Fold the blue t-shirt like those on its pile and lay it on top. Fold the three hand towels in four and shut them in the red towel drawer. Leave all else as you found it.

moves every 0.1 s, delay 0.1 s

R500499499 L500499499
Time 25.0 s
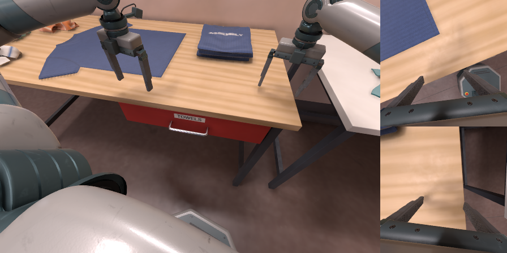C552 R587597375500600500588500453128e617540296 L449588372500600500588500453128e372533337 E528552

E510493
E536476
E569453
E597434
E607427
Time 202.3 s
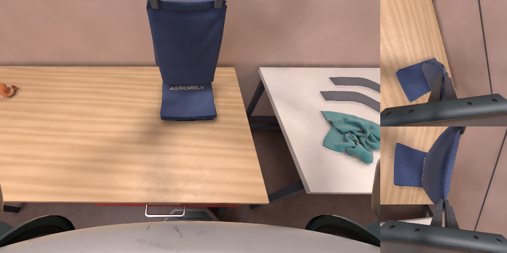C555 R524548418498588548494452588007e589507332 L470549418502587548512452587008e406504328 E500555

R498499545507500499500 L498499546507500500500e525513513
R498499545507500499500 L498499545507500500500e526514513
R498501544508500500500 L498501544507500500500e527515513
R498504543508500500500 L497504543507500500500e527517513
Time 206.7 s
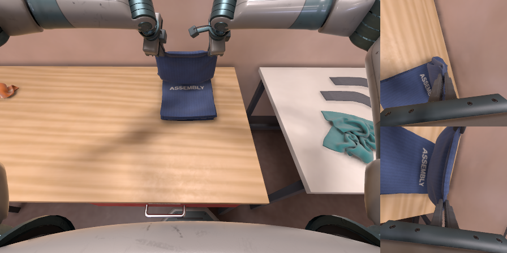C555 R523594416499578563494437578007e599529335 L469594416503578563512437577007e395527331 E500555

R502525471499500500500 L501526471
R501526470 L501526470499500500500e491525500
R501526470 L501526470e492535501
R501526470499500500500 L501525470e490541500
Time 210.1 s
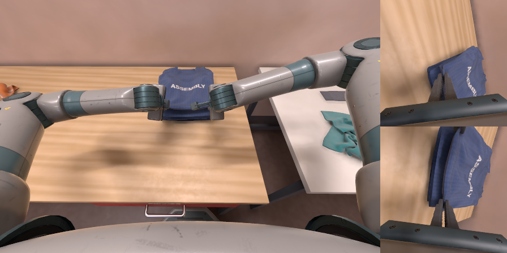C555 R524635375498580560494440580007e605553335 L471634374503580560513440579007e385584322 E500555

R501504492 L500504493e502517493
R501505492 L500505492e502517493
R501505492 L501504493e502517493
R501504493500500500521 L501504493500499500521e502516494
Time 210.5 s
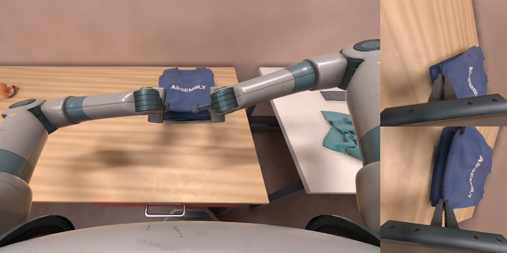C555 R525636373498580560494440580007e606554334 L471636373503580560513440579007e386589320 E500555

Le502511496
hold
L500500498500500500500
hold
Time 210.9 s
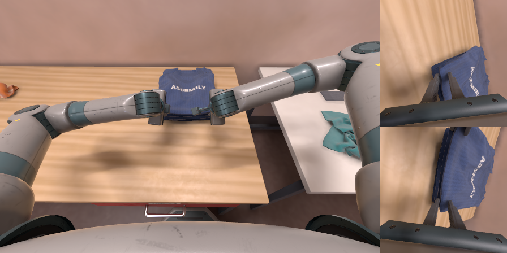C555 R525637371498580560494440580028e606555334 L471637371502580560512440579028e386593318 E500555

hold
R500499499 L500499499
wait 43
R500499499500500500506 L500499499500500500506
R500498499 L500498499e501504498
R500497498 L500497498500500500508e502508497
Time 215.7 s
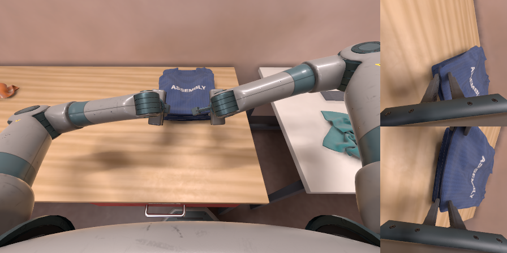C555 R525637371498580560494440580034e606555334 L471637371502580560512440579028e386593318 E500555

R500495497 L501495497e502510496
R500494495 L501494495e503511496
R500491492 L501490492e503510496
R500489489500500500503 L500488488e503509497
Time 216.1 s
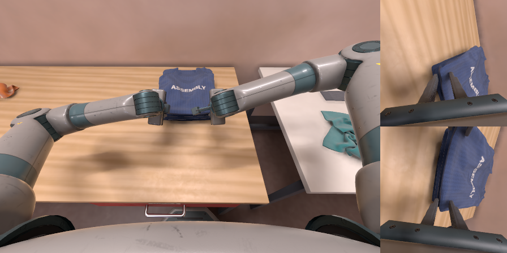C555 R525636371498580560494440580034e606555334 L471636371502580560512440579036e387596317 E500555

R500484484 L500483483
R501480480 L500478479
R501477479 L500475479
R501475481 L500474481
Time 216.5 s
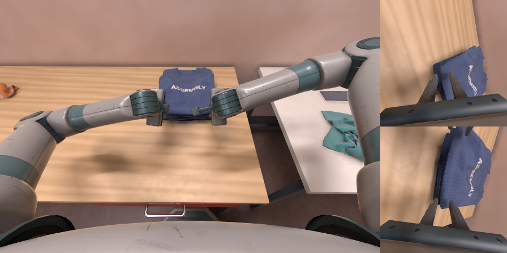C555 R525632367498580560494440580037e606553334 L471632366503580560512440579036e388597316 E500555

R501477485498502500500 L499476486498503501500
R502478490496504500500 L498477491495506501500
R504479495493507501500 L495479495493509502500e488476505
R506480497492508501500 L492479497492510502500e483468505
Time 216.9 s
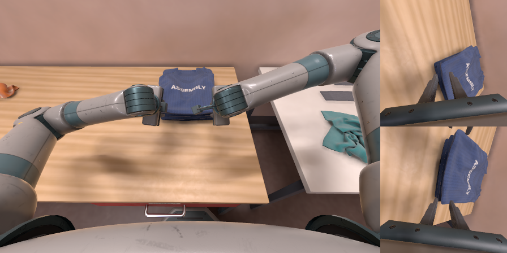C555 R525625362499581559495441581037e607548334 L471624361504581559514441580036e388594318 E500555

R510480497492509501500 L488480497492510502500e479467502
R513481497492509501500 L485480497491510502500
R517481498492509502500e512482492 L482481497491510501500
R519482498491508502500 L479481497491510501500
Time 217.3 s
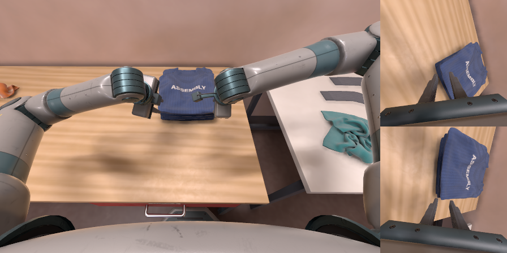C555 R528618361503586552504448586037e608542333 L468618360508586551525449582036e382585319 E500555

R523482498491508502500 L476483497492510501500
R525484498491508502500 L473484497492510502500
R528484499492509501500 L471485498492510502500
R530485499492509501500 L468485498492510502500
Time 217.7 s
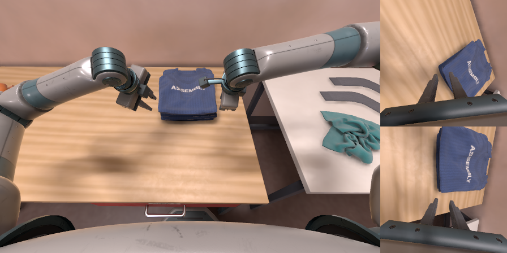C555 R535614361505590542513457589037e614538330 L460613360512590541535457584036e374578315 E500555

R533486499492509501500 L466487498492510502500
R535487499492509502500 L464488498492510502500
R535489499492508502500 L463490498492509502500
R535491499492508501500 L464491498492509502500
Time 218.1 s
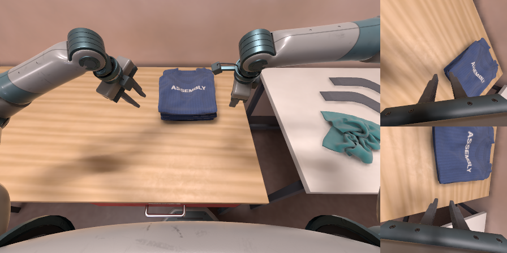C555 R545609361508594533522466591037e623535324 L450609360514594531545466582036e365572310 E500555

R531493499494507501500 L468493498493507501500
R525494499495505501500 L474495499495506501500
R516496499497503500500 L483497499
hold
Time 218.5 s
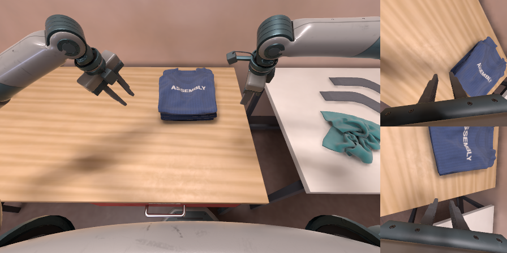C555 R555607361508596526530473591037e630535318 L439607359515596523553473581036e359569304 E500555

hold
hold
hold
hold
R500499499 B500503500
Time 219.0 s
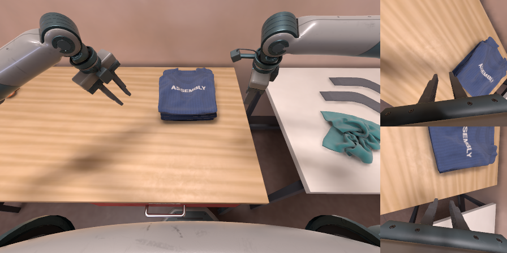C555 R557606361509597524531474592037e631534317 L437607359515597521554474580036e358568303 E500555

B500507500
B500513500
B500518500
B500523500
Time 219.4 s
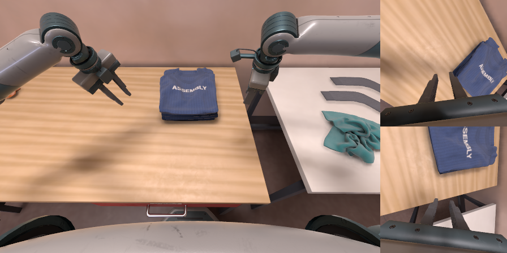C555 R556607361509597524531474592037e630534317 L436606359514597521554474580036e357568303 E500555

B500528500
B500533500
B500538499
B500542499
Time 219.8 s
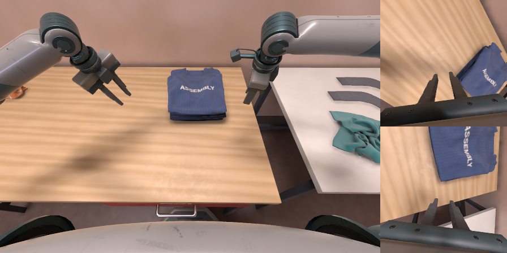C555 R556607361509597524531474592037e630534317 L437607359514597521554474580036e358568303 E500555

B500547499
B500551500
B500555500
B500559500
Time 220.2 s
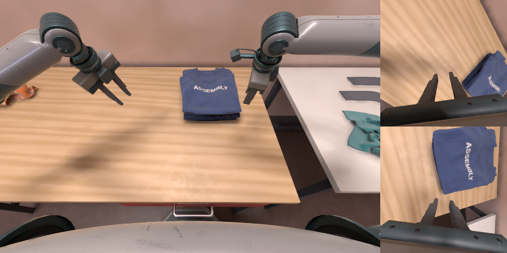C555 R557607361509597524531474592037e630534317 L437607359514597521554474580036e358568303 E500555

B500563499
B500566499
B500568500
B500571500
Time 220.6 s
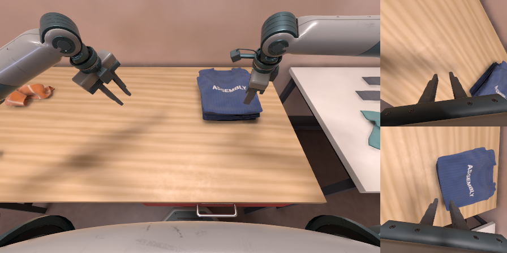C555 R557607361509597524531474592037e631534317 L437607359515597521554474580036e358568303 E500555

B500573499
B500575499
B500576499
B500578500
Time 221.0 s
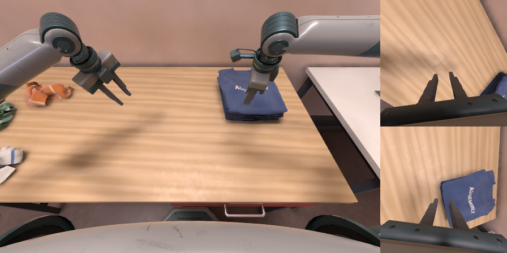C555 R557606361509597524531474592037e631534317 L437607359515597521554474580036e358568303 E500555

B501579499
B501579499
B500579499
B499579500
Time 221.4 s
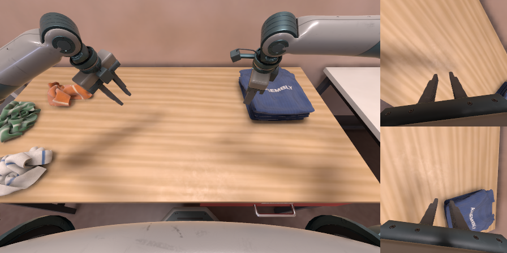C555 R557606361509597524531474592037e631534317 L437607359515597522554474580036e358568303 E500555

B500579500
B500578499
B500576499
B500574499
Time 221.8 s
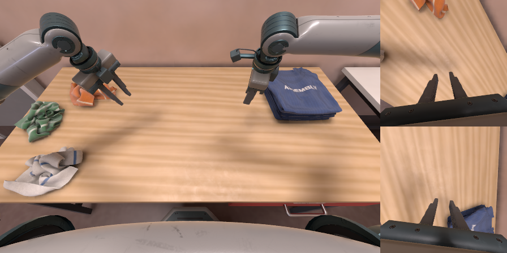C555 R557606361509597524531474592037e631534318 L437607359515597522554474580036e358568303 E500555

B501572500
B500570500
B500567500
B500565499
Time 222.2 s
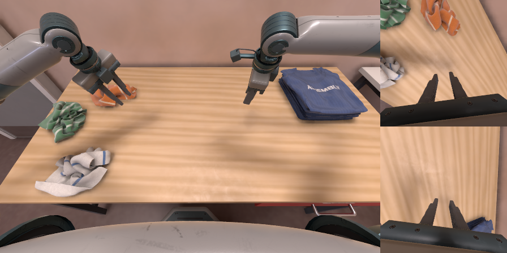C555 R557606361509597524531474592037e631534317 L437607359515597521554474580036e358568303 E500555

B500561499
B500558499
B500554500
B500550500
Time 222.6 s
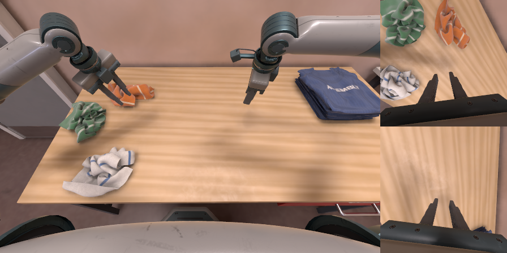C555 R557606361509597524531474592037e631534317 L437607359515597521554474580036e359568303 E500555

B500545500
B500540499
B500536499
B500531500
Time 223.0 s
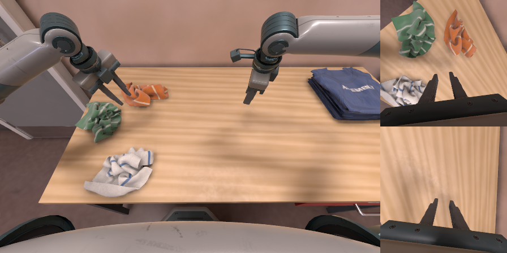C555 R557606361509597524531474592037e631534317 L437607359515597521554474580036e359568303 E500555

B500526500
B500521500
B500516500
B500511500
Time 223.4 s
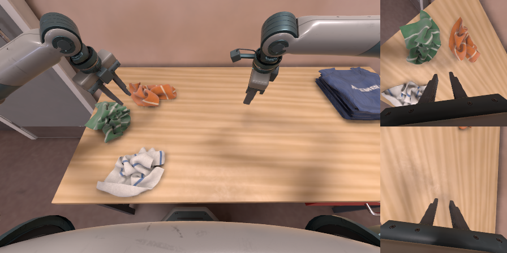C555 R557606361509597524531474592037e631534317 L437607359515597521554474580036e359568303 E500555

hold
hold
hold
hold
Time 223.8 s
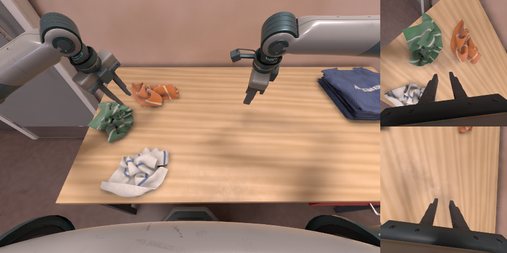C555 R557606361509597524531474592037e631534317 L437607359515597521554474580036e359568303 E500555

hold
hold
E505500
E524500
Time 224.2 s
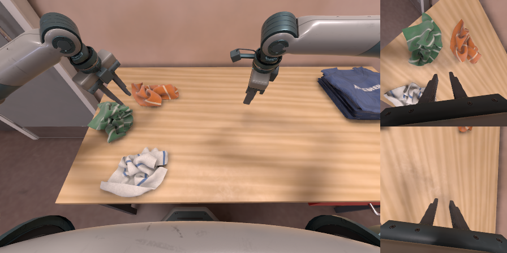C555 R557606361509597524531474592037e631534317 L437607359515597521554474580036e358568303 E500555

E551500
E573500
E576500
E556500
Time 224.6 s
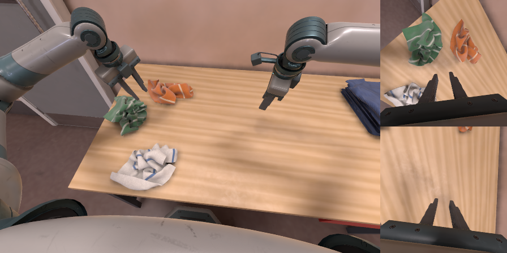C555 R576606351513597522545474586037e642534296 L457607368518597519566474571036e371568324 E509555

hold
hold
hold
hold
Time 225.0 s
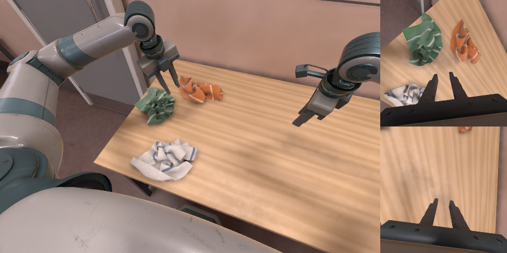C555 R597606334517597519560474575037e652534268 L483607374521597515578474557036e390568347 E520555

hold
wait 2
B496504500
B487511500
B476520500
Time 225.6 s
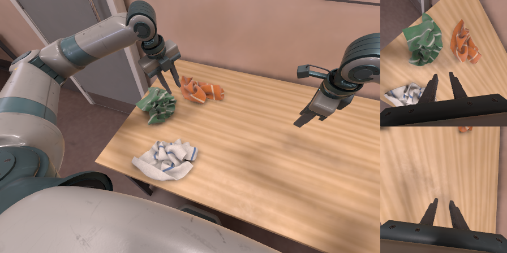C555 R597607334516597519561475575037e651534267 L484607373521597515578474557036e390568347 E520555

B467528500
B459535500
B454540500
B450542499
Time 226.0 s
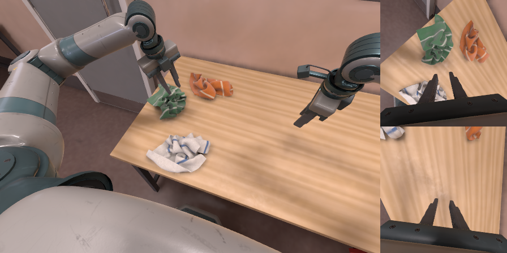C555 R597606333517597520561474575037e654534269 L483606373521597515578474557036e393568349 E520555

B449543499
B450542500
B454540500
B459535500
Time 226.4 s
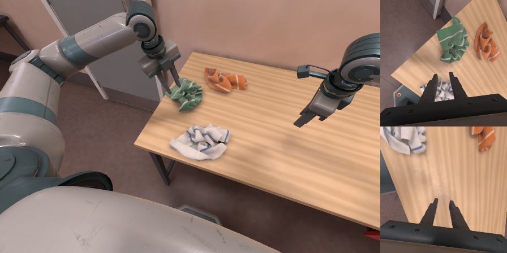C555 R597606334517597519561474575037e655534269 L484607374521597515578474557036e394568349 E520555

B466529500
B475521500
B485513500
hold
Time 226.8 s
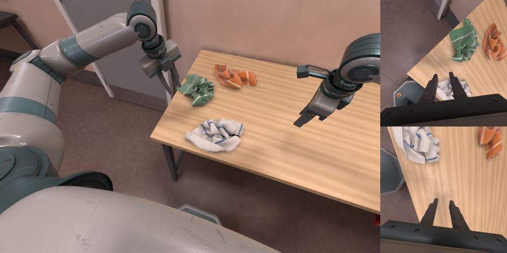C555 R598606334517597520561474575037e654535269 L485607374522596515578474557036e393568349 E520555

hold
hold
hold
hold
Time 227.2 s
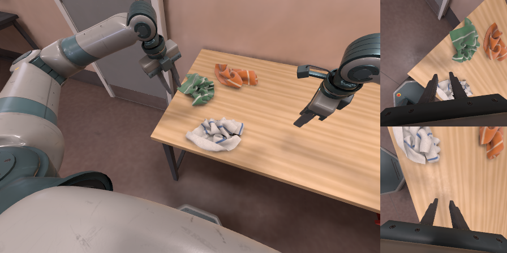C555 R597607334517597519561475575037e651535267 L484607374521597515578474557036e390568347 E520555

hold
hold
hold
hold
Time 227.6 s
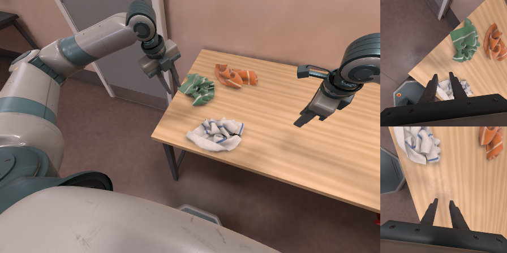C555 R597606334517597519561474575037e652534268 L484607374521597515578474557036e391568348 E520555

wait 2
E499500
E485496
E460490
E434483
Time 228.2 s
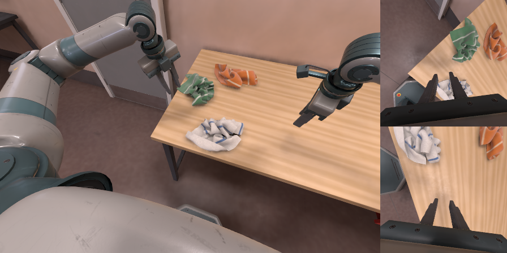C555 R596606335517597520560474576037e651535269 L482607373521597515578474557036e390568346 E520555

E422481
E434484
hold
hold
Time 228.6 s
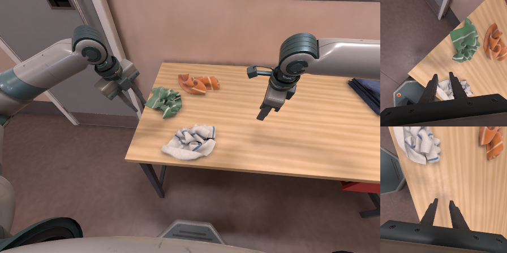C551 R565608356511597523537474589037e636536307 L445608362516597520559474576036e363569311 E504551

hold
hold
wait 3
R500500498501498500500 L502499499500503500500
R499502497502497500500 L503500499500506500500
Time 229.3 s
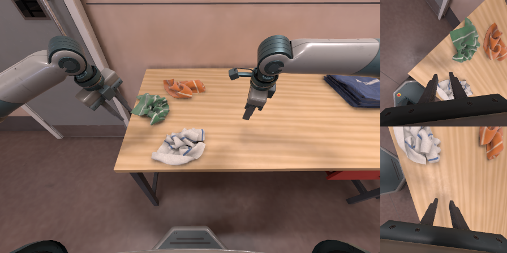C550 R557608359509597524531474592037e631536316 L437608358515597521554474580036e358570301 E500550

R499503495503494500500 L505500498500510500500
R498504494503493501500 L507501498500513499500
R498505492504491501500 L509501497500517499500
R497507492505490501500 L510502497501520499497
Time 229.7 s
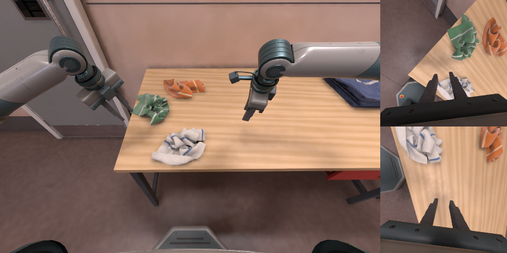C550 R556609359508596527526472592037e632537315 L438608358517597520561474575036e358570302 E500550

R496508491506488501500 L510502497501522499500
R495509491506487501500 L510503497501522499500
R495510490506486501500 L510503496500523499500
R495510490506485501500 L510504496500523499500
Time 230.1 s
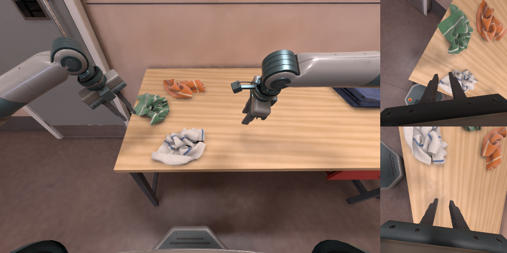C550 R555611356503594533515467593037e635539313 L441609357522596516576473559033e359571302 E500550

R494510490506485501500 L510505496500523499500
R494510490506485501500 L510505496500523499500
R493511490506486501500 L510505496501523499500
R493511491507486502500 L510505495501523499500
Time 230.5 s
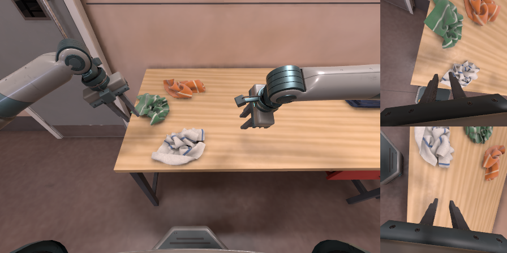C550 R553615353496592539500461592037e638543310 L444611356526596510588472538033e360572303 E500550

R493511492507486502500 L509506495501523499500
R493511492507485502500 L509506495500523499497
R492511492507485501500 L509507495500523499500
R492511493506485501497 L509507495500523499500
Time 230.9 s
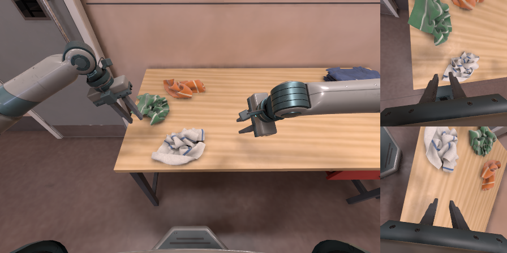C550 R551619351488589545487454588037e642547306 L447613355529596503595471514030e362574305 E500550

R491511494506486501500 L509507495501523499500
R492511494506486501500e508509490 L508507495501522499500
R492512494507486501500 L508507495501522499500
R491512494507485501500 L508507495500523500500
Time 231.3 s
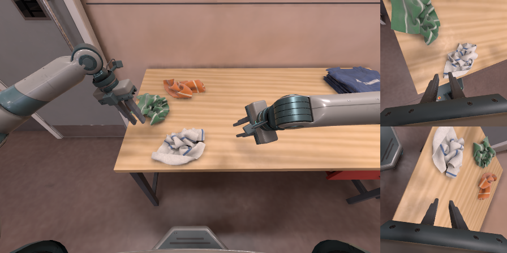C550 R548623349480585548473448581034e644551303 L450616354530595496595470489030e365576307 E500550

R491512495507485502500 L508508495500523499500
R491512496506485502500 L508508495499523499500
R491512497506486502500 L508509494498523499500
R490511498506486502500 L507509494498523499500
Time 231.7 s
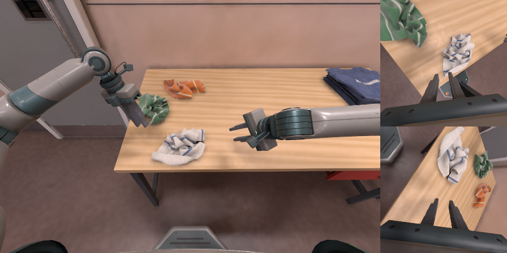C550 R545627348471581550462442572034e647555299 L452619353529595488588469465030e368578310 E500550

R490512498506486504500 L507510494498523498500
R490512498506486505500 L506510494498522498500
R489513498505486506500 L506511493498522498500
R489512498505486506500 L507511493498522499500
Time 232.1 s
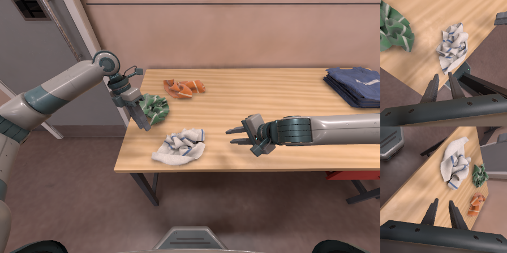C550 R542632348460577550453436561034e649559296 L455622351527594479576466445030e373580313 E500550

R488513498505486507500 L506512493497523499500
R488513498505486507500 L507513493497523499500e515499513
R488514499505486507500 L506514493497523498500e513493513
R487513499505486507500 L506514492498523498500e513492513
